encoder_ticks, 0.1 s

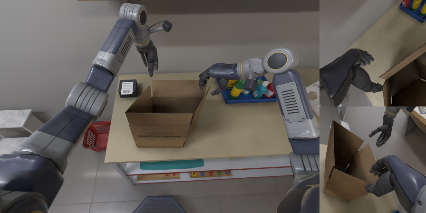R joints 53 55 -53 95 78 -83 -29, 515 -188 394, 7 16 -98, 58 79 18, 34, tips 15 22 124, 21 71 126, 4 71 125, -12 72 121, -27 74 110. L joints -3 74 -29 42 34 -95 20, 635 32 387, -40 -10 -91, -91 15 38, 74, tips 15 -2 125, 21 -92 126, 4 -90 126, -12 -92 122, -27 -92 108. Torso joints 822. Base. Head 1 53. Camera 109 -3 824, 60 1 -80, 1 -100 0
2649,2669,1441,3125,2930,1109,1718,34,15,22,124,21,71,126,4,71,125,-12,72,121,-27,74,110,2016,2891,1716,2529,2433,971,2274,74,15,-2,125,21,-92,126,4,-90,126,-12,-92,122,-27,-92,108,822,0,0,2048,2055,2655

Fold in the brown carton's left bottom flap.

2608,2684,1436,3127,2843,1153,1869,34,15,22,124,21,71,125,4,71,125,-12,72,121,-28,74,110,2114,2782,1750,2696,2474,1015,2197,90,15,6,125,21,-100,126,4,-100,125,-12,-100,122,-27,-99,105,821,0,0,2048,2055,2654
